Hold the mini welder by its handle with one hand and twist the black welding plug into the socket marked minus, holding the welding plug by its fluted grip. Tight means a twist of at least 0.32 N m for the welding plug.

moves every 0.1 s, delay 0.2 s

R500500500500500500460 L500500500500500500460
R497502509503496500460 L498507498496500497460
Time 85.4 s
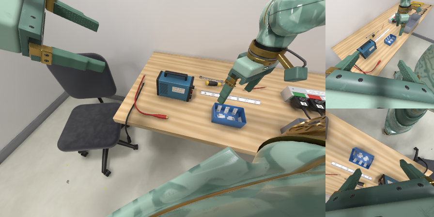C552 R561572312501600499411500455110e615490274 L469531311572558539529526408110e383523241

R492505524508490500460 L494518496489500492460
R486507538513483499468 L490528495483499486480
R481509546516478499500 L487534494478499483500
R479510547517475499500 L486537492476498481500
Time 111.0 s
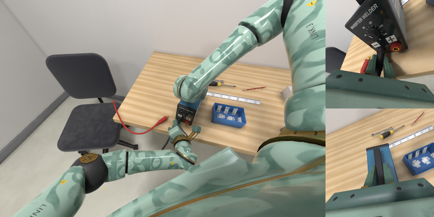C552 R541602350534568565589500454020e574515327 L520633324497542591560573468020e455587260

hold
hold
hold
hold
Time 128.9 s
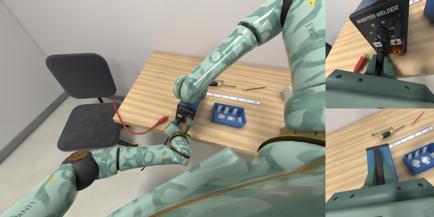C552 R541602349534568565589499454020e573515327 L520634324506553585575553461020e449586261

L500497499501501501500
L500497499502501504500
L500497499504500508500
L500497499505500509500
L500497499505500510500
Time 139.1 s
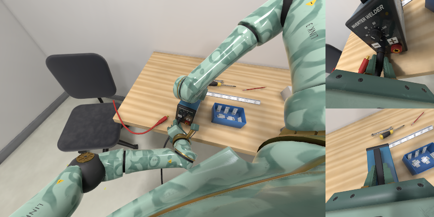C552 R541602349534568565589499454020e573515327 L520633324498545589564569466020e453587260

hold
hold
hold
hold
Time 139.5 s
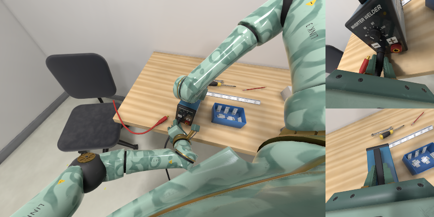C552 R541602349534568565589499454020e573515327 L520633324499545589564569466020e453587260

hold
hold
hold
hold
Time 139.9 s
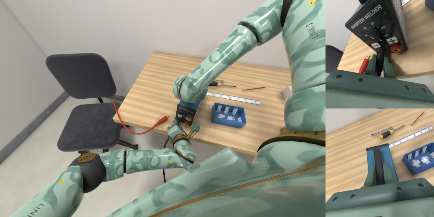C552 R541602349534568565589499454020e573515327 L520633324499545589564569466020e453587260

hold
hold
hold
hold
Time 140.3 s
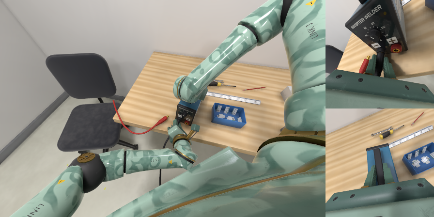C552 R541602349534568565589499454020e573515327 L520633324499545589564569466020e453587260

hold
hold
hold
hold
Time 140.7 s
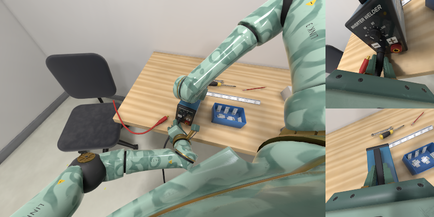C552 R541602349534568565589499454020e573515327 L520633324499545589564569466020e453587260

hold
L500498499500499500516
hold
L499499499501500500500
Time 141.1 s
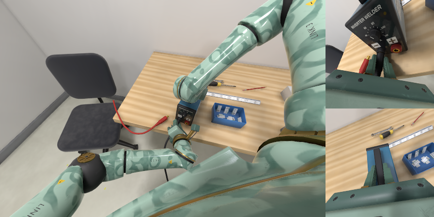C552 R541602349534568565589499454020e573515327 L520633324499545589564569466020e453587260

hold
L500500499499500497500
L501500499495500490500
L501500498492500485500
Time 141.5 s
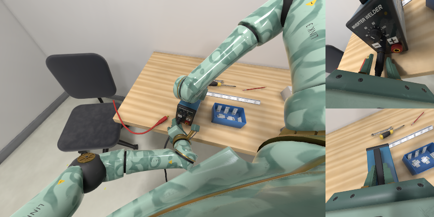C552 R541602349534568565589499454020e573515327 L520633324499545589564569466036e453587260

L501500498491500484500
L501500498491500484500
L501500499492500484500
L501500499492500483500
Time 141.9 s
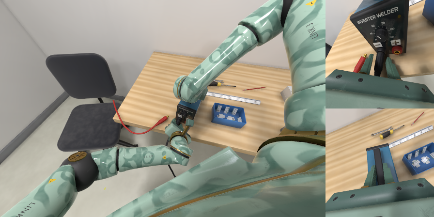C552 R541602349534568565589499454020e573515327 L521633324509554584577550460036e448587261

L500499499491501483500
L501499498491501484500
L501500498492500484500
L501499499492500483500
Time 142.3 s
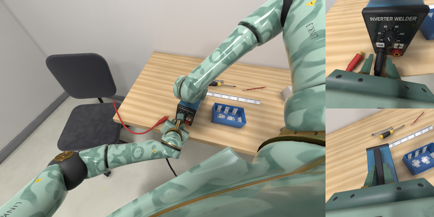C552 R541602349534568565589499454020e573515327 L521633324523561576586524455036e441586261

L501499499491500483500
L501499499491501484500
L501499498492501484500
L501499498492500483500
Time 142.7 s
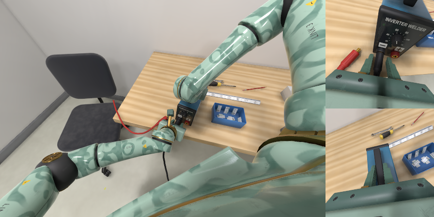C552 R541602349534568565589499454020e573515327 L521634324538563568589496454036e435586260

L501499498491500483500
L501499499492500484500
L500498499492500484500
L500498498493500486500
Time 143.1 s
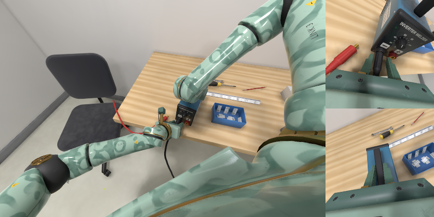C552 R541602349534568565589499454020e573515327 L522633324554559560584469456036e430586259

hold
hold
L501499499500501500500
hold
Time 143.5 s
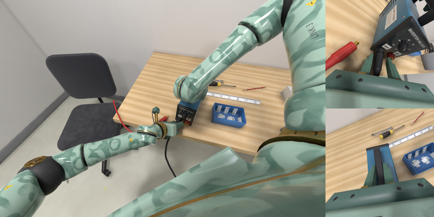C552 R541602349534568565589499454020e574515327 L522633323562555556578453459036e427586258

hold
hold
hold
hold
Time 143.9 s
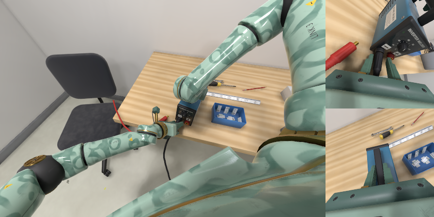C552 R541602349534568565589499454020e573515327 L522633323563555555578453459036e427585258

hold
L500500499500500500464
hold
hold
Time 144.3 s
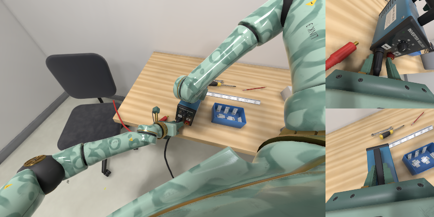C552 R541602349534568565589499454020e574515327 L522634324562555555578453459021e427585258

L501498498
hold
hold
L501498498501500501500
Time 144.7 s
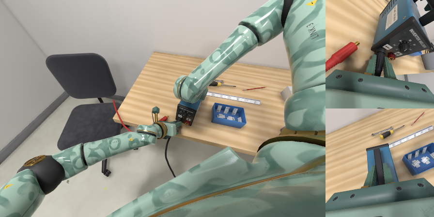C552 R541602349534568565589499454020e574515327 L522633324562555555578453459020e427585258

L501498498504500506500
L500498499506500510500
L500499499507501512500
L500499499507501512500
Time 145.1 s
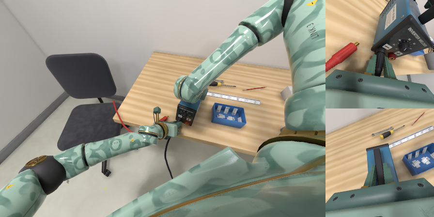C552 R541602349534568565589499455020e574515327 L522633323558557558581460458020e427586258

L500499499507501513500
L500499499507501513500
L499499499507501513500
L499499499507501513500
